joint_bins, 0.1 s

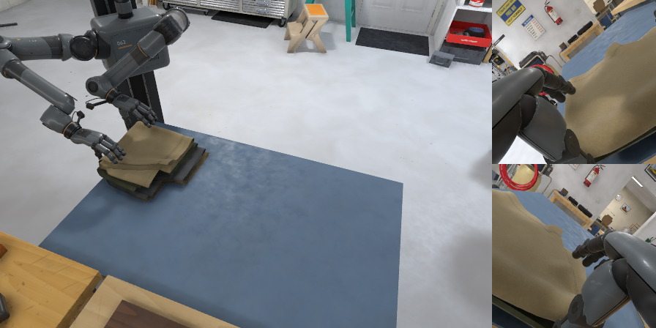R joints 21 107 -35 122 130 -9 -35, 550 -310 884, 34 24 -91, 75 51 42, 96, tips 17 -14 121, 29 106 123, 6 107 125, -18 107 121. L joints 115 -1 -99 100 75 -110 153, 435 -150 885, 34 24 -91, -76 -50 -42, 96, tips 17 13 122, 29 -106 123, 6 -107 125, -18 -107 121. Torso joints 546. Base. Camera 1557 -397 1701, -59 40 -70, 56 83 0

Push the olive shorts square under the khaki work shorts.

128 128 128 128 129 128 127 255 128 128 128 128 128 128 128 128 128 128 128 128 128 128 128 128 128 128 128 255 128 128 128 128 128 128 128 128 128 128 128 128 128 128 128 128
